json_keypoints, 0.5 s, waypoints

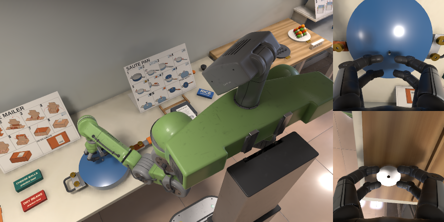R 379 -489 828, 0 0 -100, 98 19 0, 34, tips 19 -25 131, 18 25 131, -18 25 131, -18 -25 131. L 457 409 942, 4 0 -100, -7 100 0, 21, tips 18 19 130, 18 -18 130, -18 -17 130, -18 18 130. Base. Camera -282 394 2041, 58 -28 -77, -47 -88 -3
{"right": {"points": [378.8, -488.7, 947.6, 352.0, -494.3, 827.7, 405.3, -484.1, 827.6], "thumb": [18.7, -24.9, 131.2], "index": [18.4, 25.3, 130.9], "middle": [-18.4, 24.8, 130.8], "ring": [-18.4, -24.6, 130.7]}, "left": {"points": [451.6, 409.0, 1061.8, 455.4, 429.6, 941.9, 458.3, 389.0, 942.0], "thumb": [17.9, 18.7, 130.4], "index": [18.4, -18.0, 130.5], "middle": [-18.4, -17.4, 130.1], "ring": [-18.4, 18.0, 130.4]}, "base": [0.0, 0.0, 0.000]}

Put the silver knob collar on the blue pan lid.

{"right": {"points": [378.8, -488.8, 959.0, 359.0, -493.0, 839.0, 398.1, -485.6, 839.0], "thumb": [18.7, -25.0, 129.7], "index": [18.4, 19.3, 128.4], "middle": [-18.4, 19.4, 128.1], "ring": [-18.4, -18.8, 127.9]}, "left": {"points": [451.6, 409.1, 1061.9, 455.4, 429.6, 942.0, 458.3, 388.9, 942.0], "thumb": [17.9, 18.6, 130.4], "index": [18.4, -18.4, 130.4], "middle": [-18.4, -17.5, 130.1], "ring": [-18.4, 18.1, 130.3]}, "base": [-0.1, 0.0, 0.000]}
